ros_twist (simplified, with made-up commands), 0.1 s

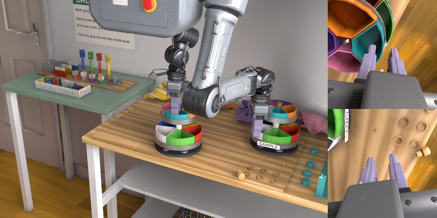R 260 -306 144, 0 0 -100, -92 -40 0, 24. L 175 -15 204, 0 0 -100, -97 -24 0, 24. Base. Camera -1079 -630 830, 81 43 -41, 47 -88 1

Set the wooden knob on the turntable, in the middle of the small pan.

right_twist: {linear: {x: 0.000, y: 0.000, z: 0.000}, angular: {x: 0.00, y: 0.00, z: 0.00}}
right_gripper: {position: 0.024}
left_twist: {linear: {x: 0.003, y: -0.003, z: 0.039}, angular: {x: 0.00, y: 0.00, z: 0.00}}
left_gripper: {position: 0.024}
cmd_vel: {linear: {x: 0.000, y: 0.000}, angular: {z: 0.00}}
